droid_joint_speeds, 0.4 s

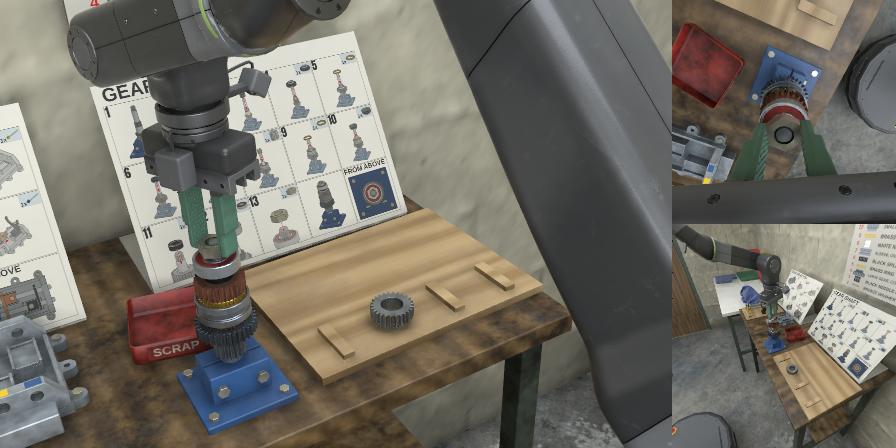R joints -14 49 59 0 72 -102, 677 86 207, 0 0 -100, -90 -44 0, 29. Torso joints 512. Camera 4 316 614, 76 -42 -50, -52 -85 -6

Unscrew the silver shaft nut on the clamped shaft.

[0.00, 0.00, 0.01, -0.01, -0.01, -2.03, 1.00, 0.000]
